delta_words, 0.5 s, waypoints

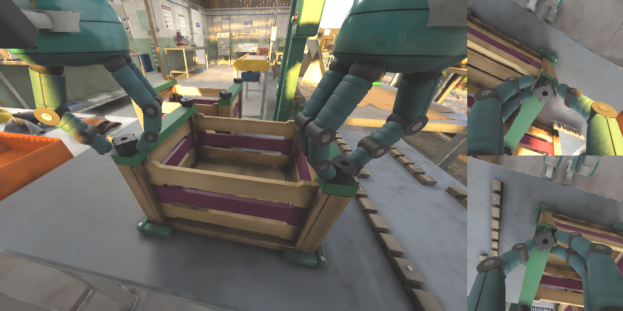R 118 104 136, -1 100 0, -99 -1 -12, 23, tips 0 -20 145, 12 21 147, -12 18 146. L -145 104 177, 1 100 1, -97 1 -25, 33, tips 0 25 145, 12 -24 146, -12 -25 147. Base. Head 10 36. Camera 295, 0 59 81, 100 0 0

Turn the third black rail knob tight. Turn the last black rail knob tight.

R left 6 near 2 tipaway 1 ccw 54 open 16t500492500i500507499m500509500 L right 6 away 3 ccw 55 open 8t500504500i500497500m500497500
